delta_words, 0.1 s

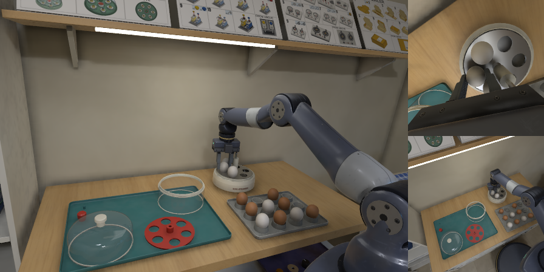R 118 451 1051, 0 100 1, 98 0 21, 41. Base. Camera 540, 2 29 96, 100 -7 0

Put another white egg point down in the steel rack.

R right 0 open 15 B500500500
